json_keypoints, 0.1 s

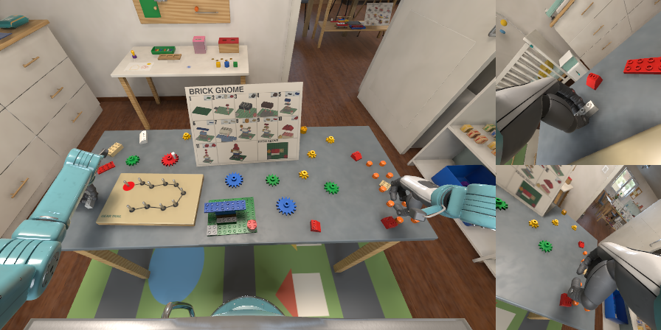R 388 -401 143, 0 0 -100, 99 -15 0, 2, tips 18 34 106, 18 60 108, 6 43 74. L 477 554 19, 0 -1 -100, 14 -99 1, 10, tips 15 -35 124, 24 -61 125, 6 -60 125. Base. Head 0 52. Camera 138 0 633, 62 0 -78, 0 -100 0
{"right": {"points": [387.8, -401.3, 263.0, 377.2, -399.8, 143.0, 399.3, -403.1, 143.1], "thumb": [17.8, 34.4, 106.4], "index": [18.3, 59.9, 107.8], "middle": [6.2, 43.4, 73.8]}, "left": {"points": [476.5, 554.3, 139.3, 478.7, 538.5, 19.4, 474.5, 568.6, 19.2], "thumb": [15.3, -35.1, 123.9], "index": [23.8, -60.6, 125.1], "middle": [5.7, -60.3, 124.9]}, "base": [0.0, 0.0, 0.000], "head": [0.000, 0.901]}

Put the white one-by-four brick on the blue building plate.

{"right": {"points": [387.8, -401.3, 263.0, 377.4, -399.9, 143.0, 399.0, -403.1, 143.0], "thumb": [17.8, 35.3, 105.8], "index": [18.1, 59.2, 107.8], "middle": [6.6, 43.3, 74.3]}, "left": {"points": [476.5, 554.3, 156.3, 478.0, 543.6, 36.4, 475.2, 563.5, 36.3], "thumb": [17.3, -52.1, 117.8], "index": [22.4, -51.7, 122.2], "middle": [5.8, -52.7, 121.7]}, "base": [0.1, 0.0, 0.000]}
